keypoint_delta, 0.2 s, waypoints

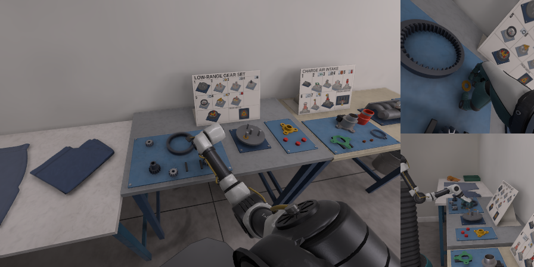R 24 645 570, 0 100 0, -20 0 98, 22, tips 17 21 106, 17 72 107, 6 44 74, -10 40 66, -22 39 60. Base. Head -33 43. Camera 640, 0 69 72, 100 0 0

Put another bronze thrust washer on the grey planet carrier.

R500501500499500506502500491t500504500i500494501m500500500r500500499l500500500 B500501501
